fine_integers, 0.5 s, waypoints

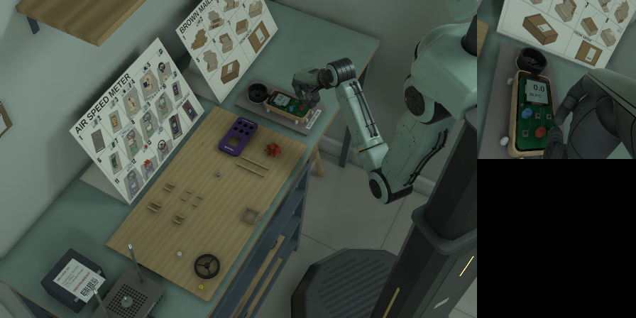R 551 2 833, -1 0 -100, 100 3 -1, 0, tips 23 42 129, 25 67 131, 8 53 80, -13 50 72. Base. Camera -490 780 2288, 52 -27 -81, -47 -88 -1
55139,156,83348,-21779,-22542,35,0,2253,4170,12928,2507,6723,13095,833,5299,8008,-1335,5023,7156,0,0,0

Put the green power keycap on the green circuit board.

55143,199,82798,-21882,-22648,270,26,2325,4548,12688,2558,6407,12925,833,5300,7998,-1330,4942,7223,3,-1,4
